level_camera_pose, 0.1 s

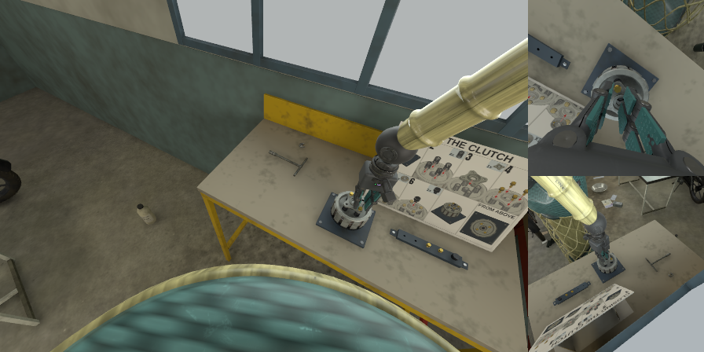R 305 587 383, 0 100 0, -97 0 25, 20. Base. Camera 728, 0 77 63, 100 0 0
R576647346500600500403500525020 B500500500

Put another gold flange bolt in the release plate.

R578641345500600500402500521020
